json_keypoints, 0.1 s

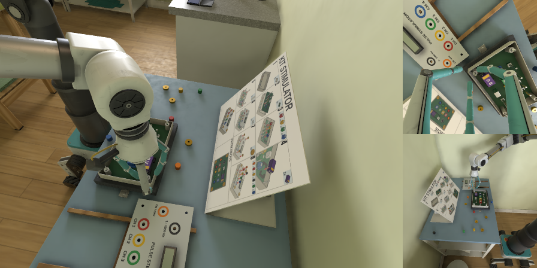R 494 -421 73, 1 0 -100, -42 91 0, 41, tips 0 -28 200, 23 13 200, -23 13 200. Base. Camera 627 -631 557, -4 62 -78, 98 16 8
{"arm": {"points": [492.7, -420.8, 192.5, 506.2, -448.3, 72.5, 480.8, -392.7, 72.5], "thumb": [0.0, -28.4, 199.7], "index": [22.6, 13.3, 199.5], "middle": [-22.7, 13.2, 199.9]}, "base": [0.0, 0.0, 0.000]}

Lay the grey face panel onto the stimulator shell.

{"arm": {"points": [506.4, -441.8, 198.1, 505.8, -472.8, 78.1, 508.5, -410.7, 78.2], "thumb": [0.0, -28.0, 199.4], "index": [23.4, 13.9, 199.5], "middle": [-23.4, 13.8, 199.8]}, "base": [0.0, 0.1, 0.000]}
